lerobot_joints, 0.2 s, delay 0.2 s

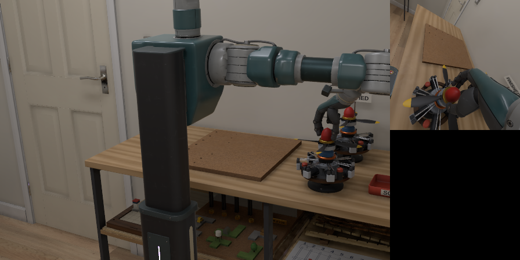R joints 79 90 -94 116 108 -47 -42, 408 -291 181, -2 1 -100, 55 84 0, 44, tips 15 17 125, 23 76 125, 7 76 125, -10 40 66, -21 39 59. Torso joints 780. Base. Camera -1102 -712 695, 82 49 -30, 50 -86 -5
{"j1.pos": 79.4, "j2.pos": 90.0, "j3.pos": -94.5, "j4.pos": 115.8, "j5.pos": 108.5, "j6.pos": -46.8, "j7.pos": -42.5, "grip.pos": 46, "thumb_x.pos": 15.0, "thumb_y.pos": 17.3, "thumb_z.pos": 124.6, "index_x.pos": 23.4, "index_y.pos": 76.1, "index_z.pos": 125.2, "middle_x.pos": 6.6, "middle_y.pos": 76.1, "middle_z.pos": 124.9, "ring_x.pos": -10.2, "ring_y.pos": 40.0, "ring_z.pos": 66.0, "little_x.pos": -21.3, "little_y.pos": 39.5, "little_z.pos": 59.4, "t1.pos": 780.3, "forward.pos": 0.0, "left.pos": 0.0, "turn_left.pos": 0.0}

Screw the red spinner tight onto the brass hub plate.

{"j1.pos": 83.6, "j2.pos": 76.3, "j3.pos": -97.3, "j4.pos": 99.5, "j5.pos": 124.6, "j6.pos": -75.7, "j7.pos": -92.0, "grip.pos": 45, "thumb_x.pos": 14.9, "thumb_y.pos": 17.4, "thumb_z.pos": 124.6, "index_x.pos": 23.4, "index_y.pos": 76.3, "index_z.pos": 125.3, "middle_x.pos": 6.5, "middle_y.pos": 75.3, "middle_z.pos": 124.9, "ring_x.pos": -10.3, "ring_y.pos": 39.9, "ring_z.pos": 65.9, "little_x.pos": -20.8, "little_y.pos": 39.5, "little_z.pos": 59.7, "t1.pos": 784.0, "forward.pos": 0.1, "left.pos": -0.1, "turn_left.pos": 0.0}
